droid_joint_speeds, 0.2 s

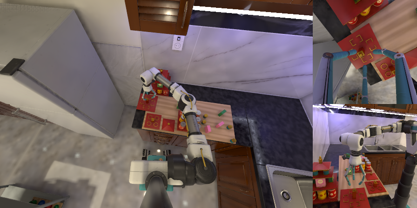R joints 81 2 -84 48 -101 87 25, 631 96 144, 0 0 -100, -94 -35 0, 62, tips 0 -37 200, 32 18 200, -33 19 200. Torso joints 481. Base. Camera 44 8 1136, 46 1 -89, 2 -100 0

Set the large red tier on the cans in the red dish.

[0.00, 0.03, 0.00, 0.03, 0.00, 0.00, 0.00, 0.65, 0.000, 0.000, 0.000, 0.000, 0.000, 0.000, 0.000, 0.000, 0.000, 0.000, 0.019, 0.110, 0.01]
